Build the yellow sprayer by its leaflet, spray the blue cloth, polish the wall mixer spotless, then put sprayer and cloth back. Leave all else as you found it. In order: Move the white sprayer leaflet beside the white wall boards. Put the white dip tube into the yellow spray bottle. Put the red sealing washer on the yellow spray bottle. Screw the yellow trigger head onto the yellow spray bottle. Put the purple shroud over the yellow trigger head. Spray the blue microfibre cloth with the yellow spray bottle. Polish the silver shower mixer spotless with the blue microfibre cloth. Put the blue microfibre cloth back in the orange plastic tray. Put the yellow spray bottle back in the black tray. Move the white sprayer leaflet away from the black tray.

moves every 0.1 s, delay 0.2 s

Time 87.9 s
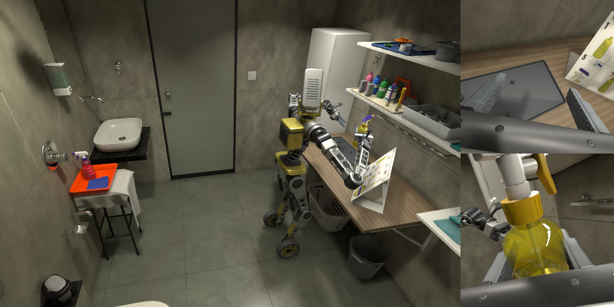C533 R733708648533491594594501466060e678733537 L733730711569561462460488409090e641700780

R499499499 B480500483
B475501479
L500499499 B470501475
B466501472
B462501469
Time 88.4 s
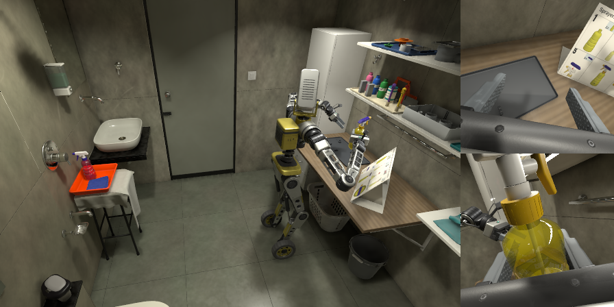C533 R722707639539491592592501461060e659733531 L726730703567561458455488412090e638700777

B459501465
B455501462
B451502459
R499499499 B447502456
L499500500 B444503453
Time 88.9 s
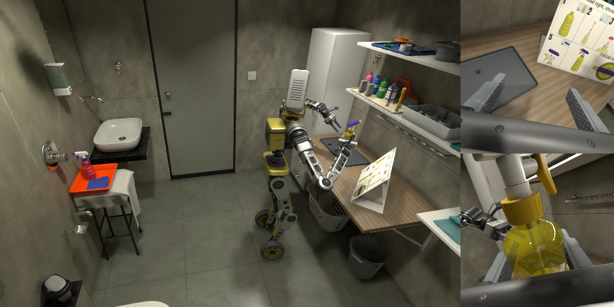C533 R701707626549491587587501451060e629733526 L713730688562561451445488417090e634700772

B441503451
B439503449
B436503446
B433503444
B431504442
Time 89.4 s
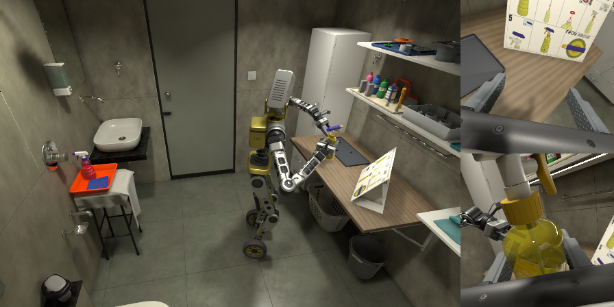C533 R661707608565491575576501434060e564733525 L685730667551561439430488430090e623700764

B430504441
B428504440
B426504439
B425504437
B425504436
